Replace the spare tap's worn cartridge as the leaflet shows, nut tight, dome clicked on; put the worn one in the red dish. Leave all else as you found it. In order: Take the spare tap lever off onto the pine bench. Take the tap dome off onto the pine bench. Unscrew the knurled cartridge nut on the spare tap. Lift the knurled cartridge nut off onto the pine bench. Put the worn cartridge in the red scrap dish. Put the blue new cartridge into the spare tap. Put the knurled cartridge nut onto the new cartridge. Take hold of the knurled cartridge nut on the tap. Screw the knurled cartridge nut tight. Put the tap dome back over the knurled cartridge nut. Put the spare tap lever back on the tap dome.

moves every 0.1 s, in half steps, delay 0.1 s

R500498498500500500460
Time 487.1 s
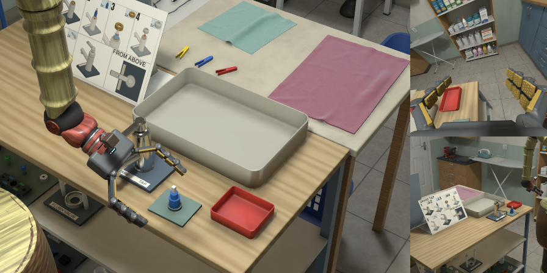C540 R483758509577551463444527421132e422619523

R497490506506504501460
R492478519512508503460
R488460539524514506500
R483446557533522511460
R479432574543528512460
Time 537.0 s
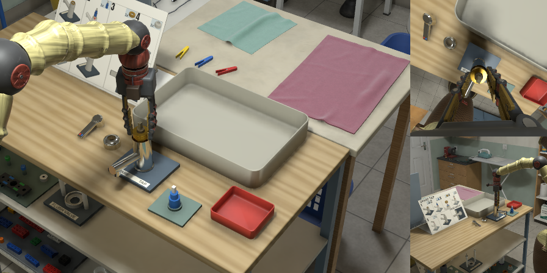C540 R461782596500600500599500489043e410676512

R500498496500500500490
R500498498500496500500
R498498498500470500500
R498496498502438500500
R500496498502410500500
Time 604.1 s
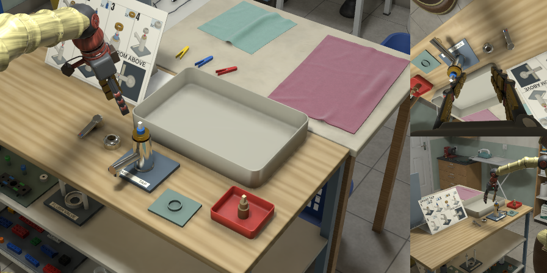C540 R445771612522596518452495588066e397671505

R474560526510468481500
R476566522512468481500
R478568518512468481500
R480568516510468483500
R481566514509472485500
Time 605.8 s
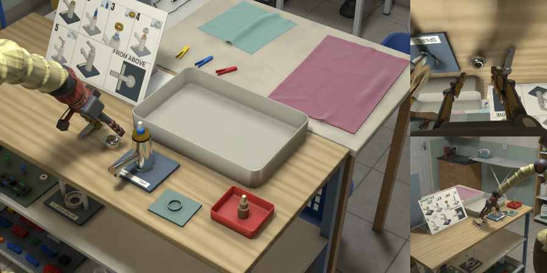C540 R436801621531586541421500561066e394678512

R500536496
R500536498
R498530496
R498524496
R498512496
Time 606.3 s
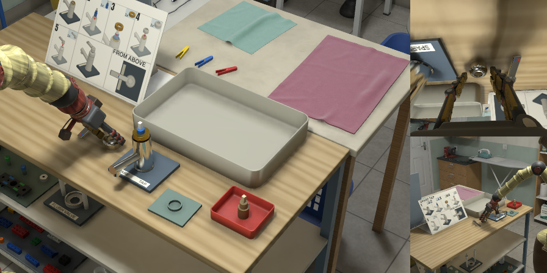C540 R436810621531586540421500561061e395681516

hold
hold
R500496498502500498460
R500496498502500498460
R500496498500500500460
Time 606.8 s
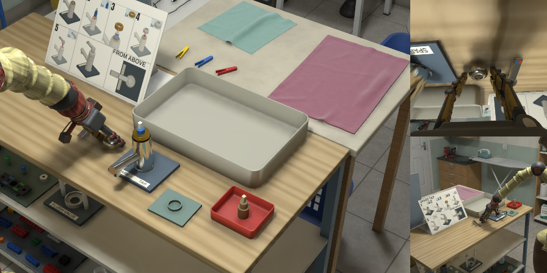C540 R436811621532586541421500561061e395683516

hold
hold
hold
R498496498502500500460
R498496498500500500460
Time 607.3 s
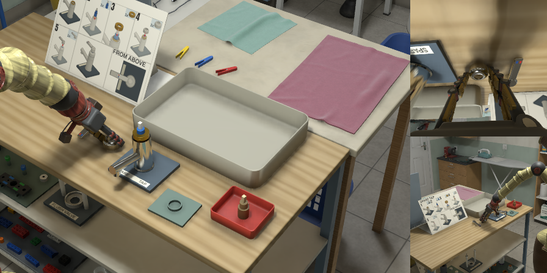C540 R436811621532586541421500561050e395683517

R500496496500500500490
R500496498500500500490
R500496498500500500490
hold
hold
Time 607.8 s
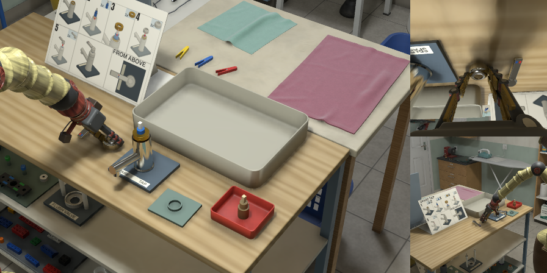C540 R436811621532586540421500561049e395683517

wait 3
R500480496
R500458496
R503428494
R505410490
R513396485
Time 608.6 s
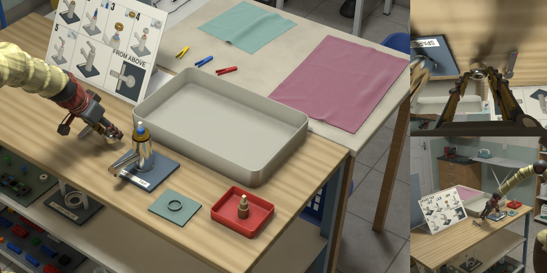C540 R436802621532586541421500561049e394679513

R520390476
R525390470
R527388468
R531394465
R540404455
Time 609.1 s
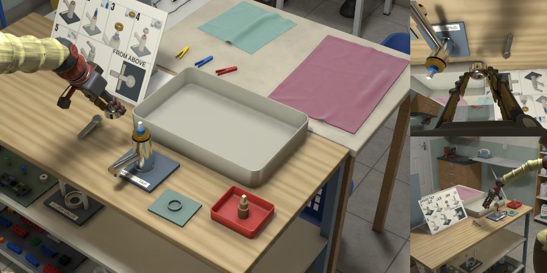C540 R441775615531586541421500561049e392670499

R556434439500500500500
R569462426
R571488422
R563504429
R543530452
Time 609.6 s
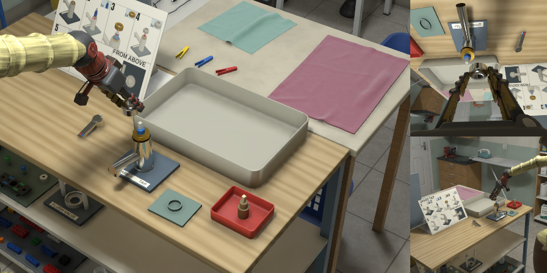C540 R456764600531586542420499561049e391666485

R520548476
R505552492
R500540498
R500518496
hold
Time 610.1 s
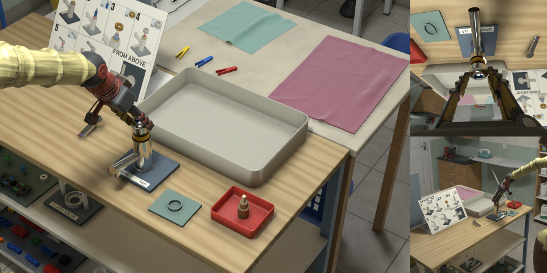C540 R461775596532586541421500561049e393667487

R498496496
hold
hold
hold
hold
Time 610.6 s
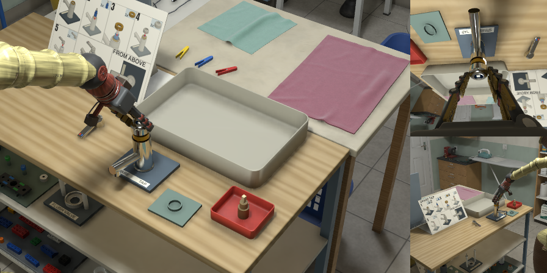C540 R460775596532586541421500561049e393667487

hold
R500500496
R500506496
R500510496
R500510496
R498508496
R498508496
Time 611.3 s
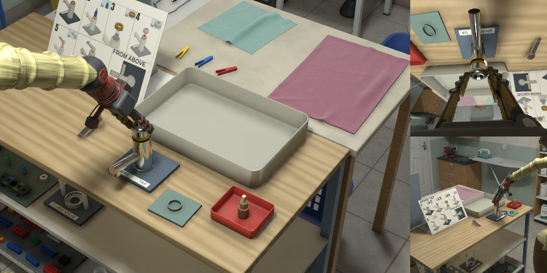C540 R461777595532586541421500561049e393668487

R498508498
R500508498
R500508498
R500508496
R500508496
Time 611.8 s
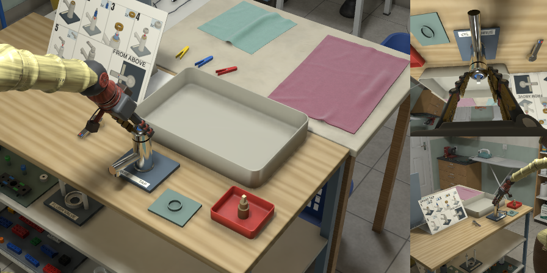C540 R461780596531586541421500561049e394668489

R500508496
R500512496
R500516496
R500522496
R500526496
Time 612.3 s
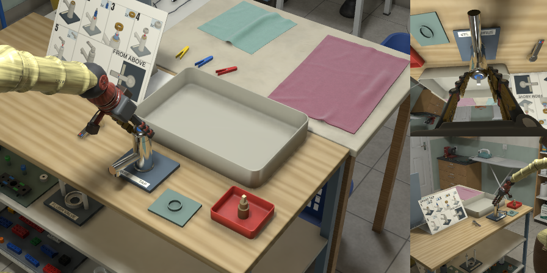C540 R461781595532585542421500561049e394668489

hold
hold
hold
R498512496
R498504496
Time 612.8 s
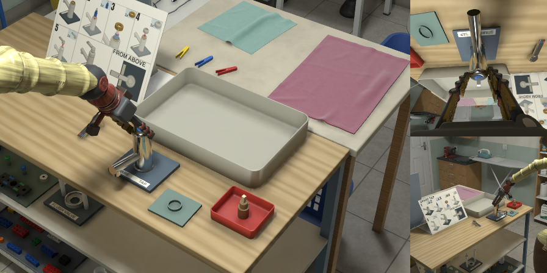C540 R461782596532585542421500561049e395669490

R498496496
R498490496
R498488496
hold
hold
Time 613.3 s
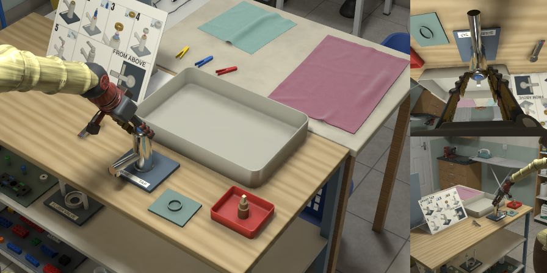C540 R461782596531586541421500561048e394668489

R498494496
hold
hold
hold
R498496496500500500511
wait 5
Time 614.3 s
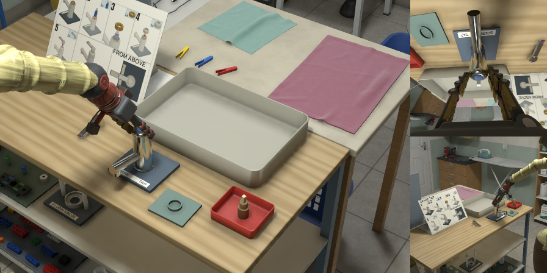C540 R461782595532586541421500561054e394668489

hold
hold
hold
R500496496
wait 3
R500474498
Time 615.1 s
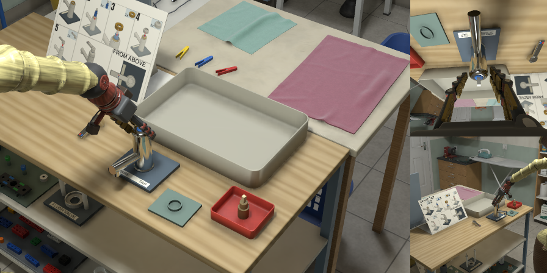C540 R461782595531586541421500561060e394668489

R498450500502500498500
R493424509504500496500
R482420520504500496492
R463442549507500495500
R441476575509500495500
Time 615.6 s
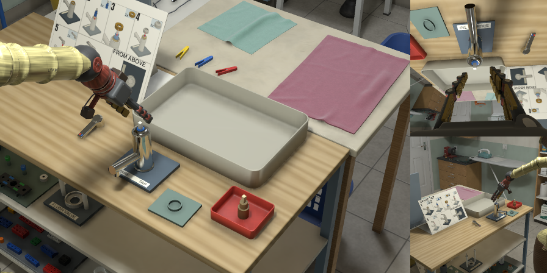C540 R458768598533584543421500561060e391667485

R430508588509500495500
R428520588509500495500
R432540580509500495500
R437554575509498495500
R439566569508498497500
